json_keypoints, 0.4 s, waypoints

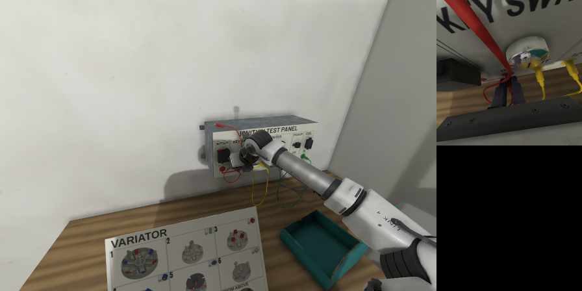R 793 -128 284, 61 12 -78, 21 -98 1, 12. Base. Camera 262 -6 632, 91 -6 -41, -7 -100 0
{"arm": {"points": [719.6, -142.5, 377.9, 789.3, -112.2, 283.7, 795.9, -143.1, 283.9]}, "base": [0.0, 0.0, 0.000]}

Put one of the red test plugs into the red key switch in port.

{"arm": {"points": [721.2, -142.6, 378.7, 789.6, -105.4, 284.6, 799.2, -150.3, 285.0]}}
